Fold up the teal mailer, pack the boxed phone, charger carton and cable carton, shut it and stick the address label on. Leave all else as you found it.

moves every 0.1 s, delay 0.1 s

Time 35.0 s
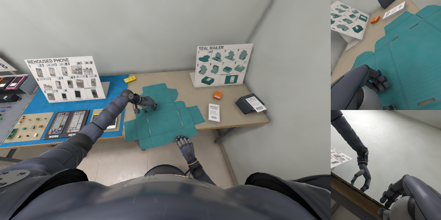C557 R518672302457537582483407533006t516535624i521557625m504555626r487553622l472554610e569625202 L472668355500600500410500457036t515479625i521428625m504427625r488427622l472425609e412615277 E501557

Rt499504500i500495500
Rt500502499i500499499r500499500
Rt501508497i499496498m500498499r500498499
Rt502515494i499493496m500496498r500497499
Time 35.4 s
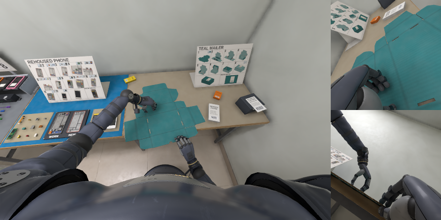C557 R518672302457537582483407533004t515537625i521555626m504557625r487554622l472553610e569625202 L472668355500600500410500457036t515479625i521428625m504427625r488427622l472425609e412615277 E501557

Rt502515494i499491496
Rm500497499
Rt501513495r501497499
hold
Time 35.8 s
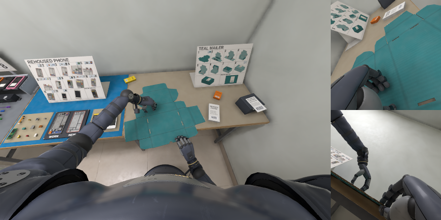C557 R518672302457537582483407533000t516540623i521554625m504555624r487554622l472553610e569625202 L472668355500600500410500457036t515479625i521428625m504427625r488427622l472425609e412615277 E501557

hold
L500501500
L500503500
L500504500
L500505500
Lt499500500
